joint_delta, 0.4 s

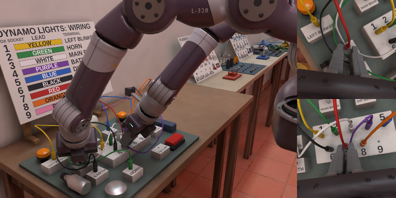R joints -47 63 21 57 116 -27 101, 530 181 67, 57 1 -82, 2 -100 -1, 10. L joints 28 59 21 70 67 35 55, 572 329 64, 44 -36 -82, -62 -78 1, 18. Torso joints 806. Base. Camera 40 727 468, 56 -75 -34, -80 -60 0

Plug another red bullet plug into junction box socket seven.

R499496504500492500508490 L500495500504499500502500 B500500500
